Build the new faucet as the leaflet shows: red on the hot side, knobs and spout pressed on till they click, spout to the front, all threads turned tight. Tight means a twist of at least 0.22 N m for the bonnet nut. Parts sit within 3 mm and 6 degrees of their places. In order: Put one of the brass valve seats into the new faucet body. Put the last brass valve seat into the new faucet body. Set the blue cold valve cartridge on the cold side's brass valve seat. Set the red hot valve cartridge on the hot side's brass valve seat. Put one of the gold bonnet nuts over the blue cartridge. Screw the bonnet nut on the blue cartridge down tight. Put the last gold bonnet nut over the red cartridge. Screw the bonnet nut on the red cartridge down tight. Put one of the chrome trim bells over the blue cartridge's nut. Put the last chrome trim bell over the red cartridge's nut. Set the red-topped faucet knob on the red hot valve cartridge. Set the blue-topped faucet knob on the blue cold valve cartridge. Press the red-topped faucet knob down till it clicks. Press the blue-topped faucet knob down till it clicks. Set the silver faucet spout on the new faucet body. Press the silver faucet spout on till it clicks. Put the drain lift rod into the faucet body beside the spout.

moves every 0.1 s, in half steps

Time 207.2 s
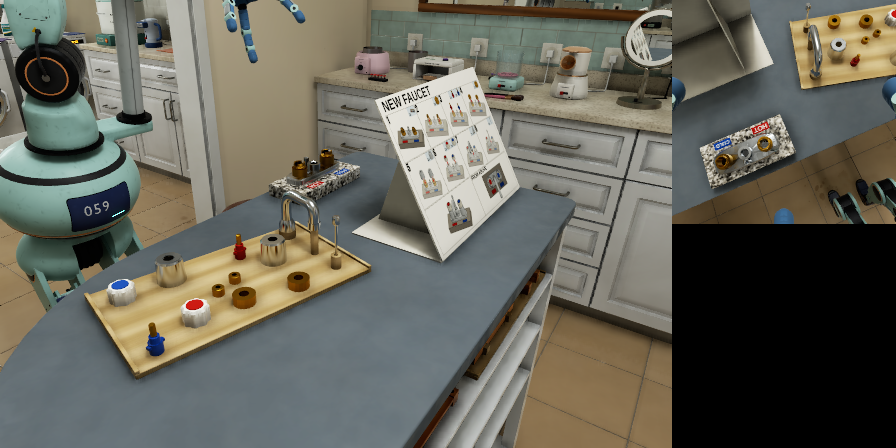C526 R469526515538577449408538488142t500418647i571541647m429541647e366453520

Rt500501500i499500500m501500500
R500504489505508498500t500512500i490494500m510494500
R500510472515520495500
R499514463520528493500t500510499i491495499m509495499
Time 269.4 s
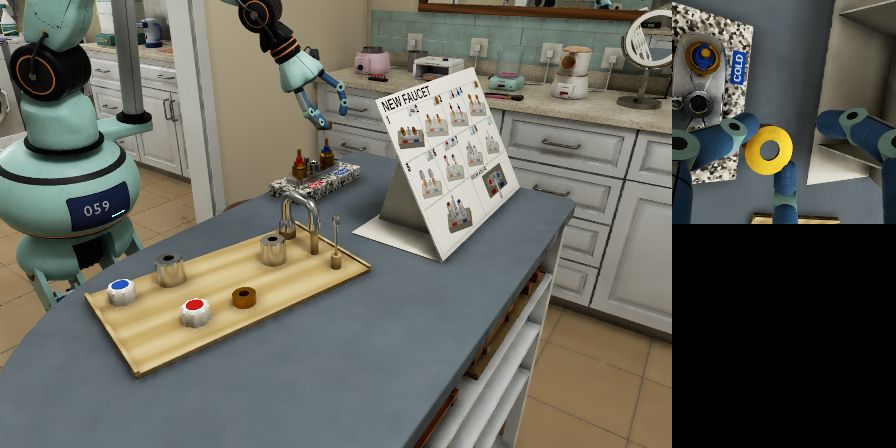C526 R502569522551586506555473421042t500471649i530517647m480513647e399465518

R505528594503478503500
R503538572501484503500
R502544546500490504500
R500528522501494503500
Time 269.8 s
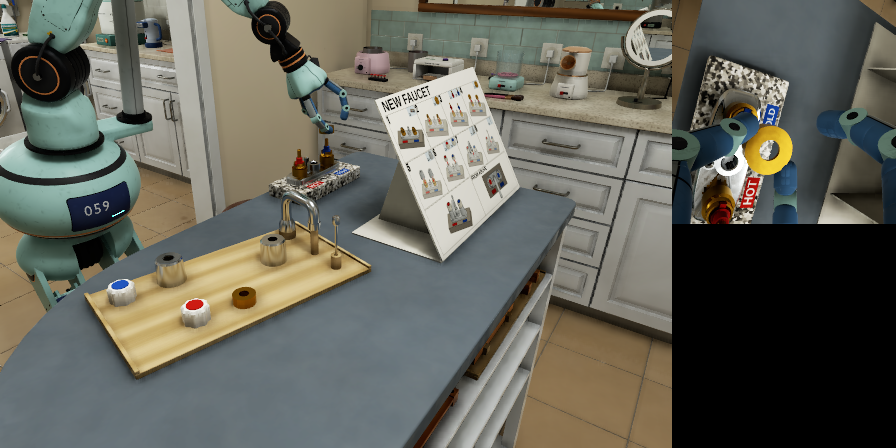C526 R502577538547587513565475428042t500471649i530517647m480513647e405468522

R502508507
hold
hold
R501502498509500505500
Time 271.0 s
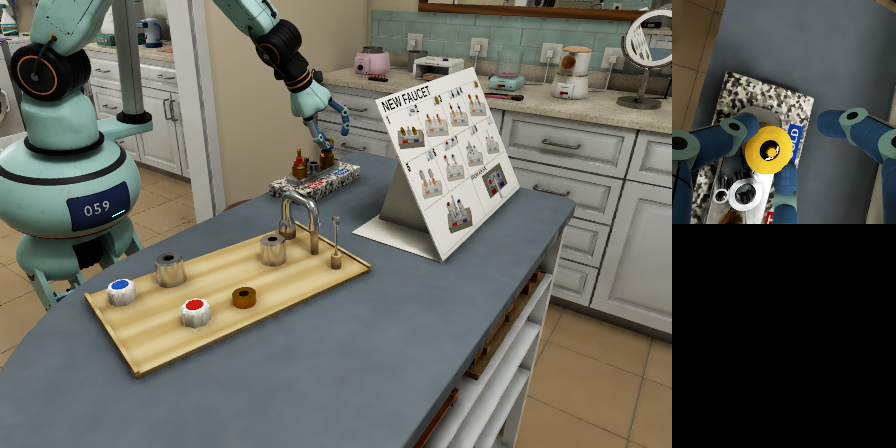C526 R502587539542587527567491427042t500471649i530517647m480513647e412474519

R499518497
R500510500
R499506502
hold
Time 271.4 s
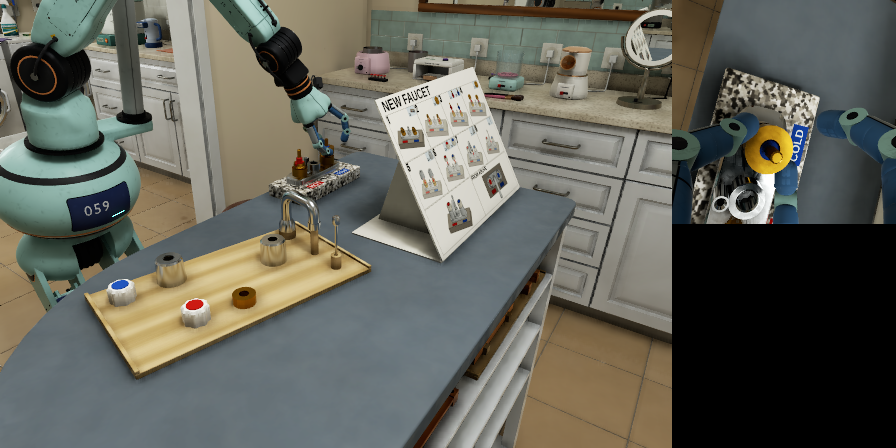C526 R502589539542587527567490427042t500471649i530517647m481513646e414475519

hold
R500502500t500503499m498499500
Rt500501500m499500500
Rt500499500i501501500m499500500
Rt500496500i503502500m498501500
Rt500494500i505503500m496502500
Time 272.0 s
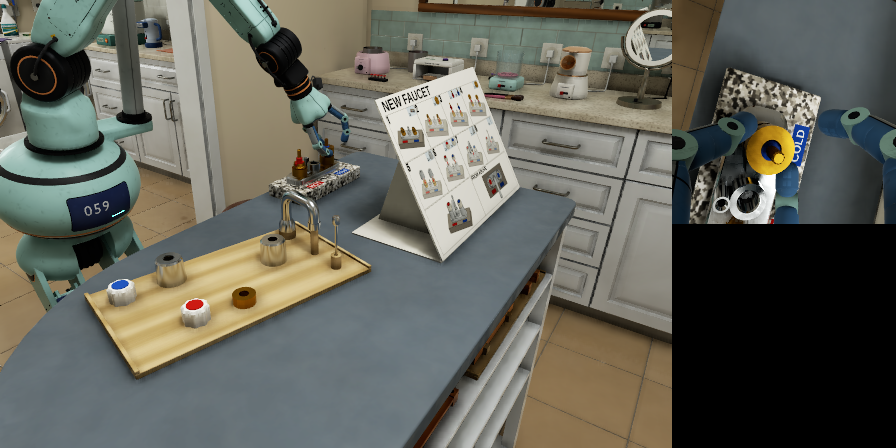C526 R502590539542587527567490427047t500469649i532519647m479515647e414475519

Rt500493499i503501500m491503500
Rt500498498i499499500m493502500
Rt500501498i495497500
hold
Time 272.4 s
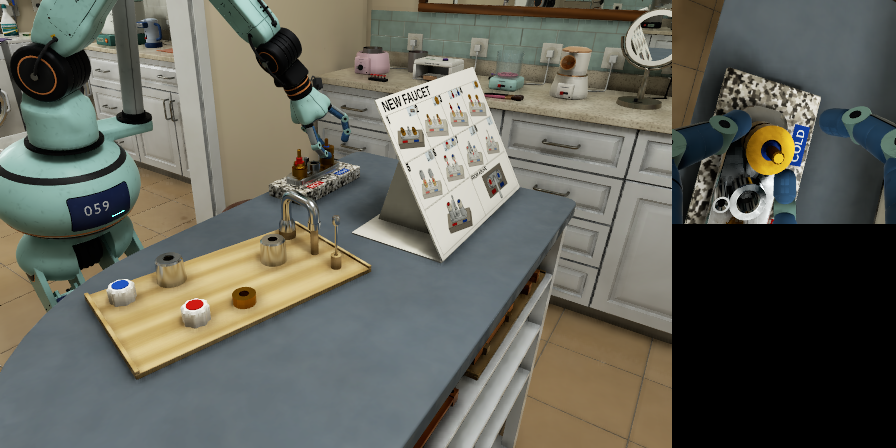C526 R502590539542587527567490427053t500466647i531518647m472517647e414475519

hold
R499500504493500512500t500502500m502498500
R499502504486500525500t500505498i495497498m506496498
R499506502481500529500t500502499i497499499m502498499
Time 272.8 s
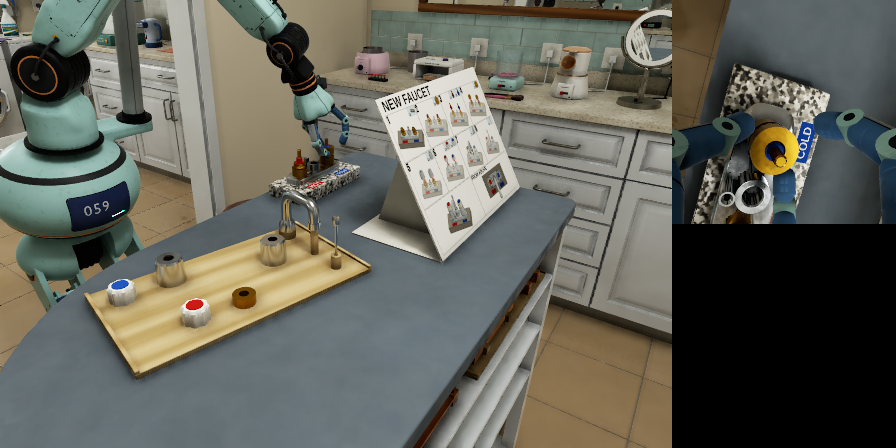C526 R502590540531593521568494427045t500469646i527515646m475515646e415476521

R498506499481500529500t500505499i493496498m506497498
R497504501481500529500t500499501i500500501m500500501
R497504501481500529500t500503499i496498499m504498499
R499506502480500531500t500498501i503502501m496502501
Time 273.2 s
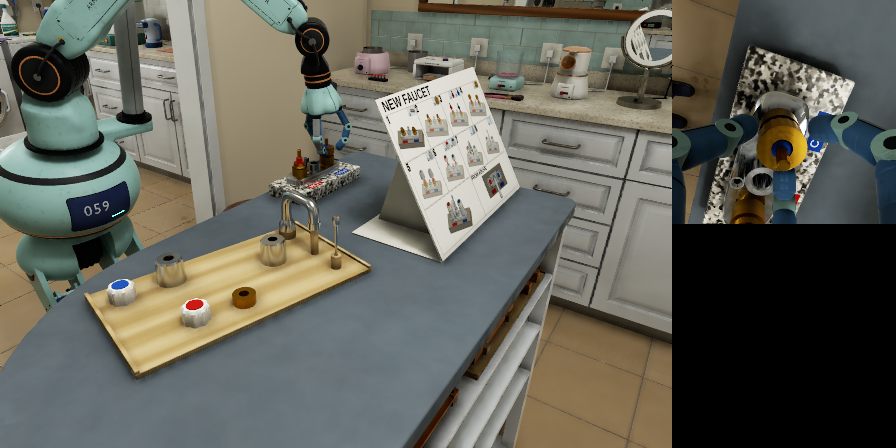C526 R500591539509599507569499428039t500471645i524514645m477513645e421482525

R499506502481492529500t500498501m496502501
R499502502488456515500
R500500500496416505500i502501501
R500500500502396501500
